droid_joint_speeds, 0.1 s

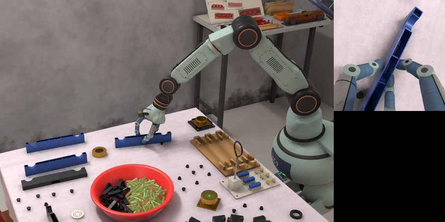R joints 18 25 98 22 22 61, 580 -173 28, 42 -6 -91, -12 -99 1, 24, tips 0 -20 147, 16 10 147, -17 11 147. Torso joints 85. Base. Camera 1081 1427 1068, -31 -82 -48, -94 34 1

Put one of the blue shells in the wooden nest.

[0.00, 0.00, 0.00, 0.00, 0.00, 0.00, 0.95, 0.000, 0.039, -0.020, -0.032, -0.029, -0.020, 0.046, -0.027, -0.021, 0.000, 0.000, 0.000, 0.00]
